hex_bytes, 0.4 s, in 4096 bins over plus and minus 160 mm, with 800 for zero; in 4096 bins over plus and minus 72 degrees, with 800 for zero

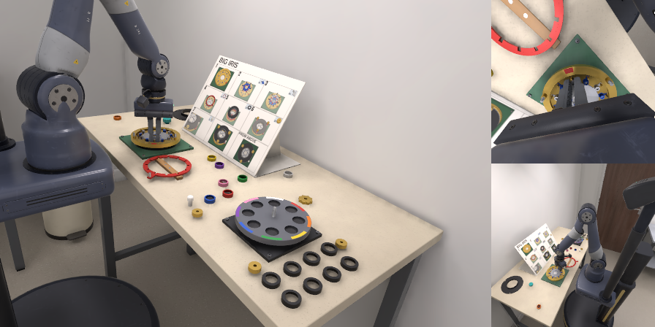R -244 426 1028, 0 100 0, -99 0 -15, 8. Base. Camera 468, 4 43 90, 100 -9 0

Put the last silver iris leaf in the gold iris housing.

808805811800800800D61800800800
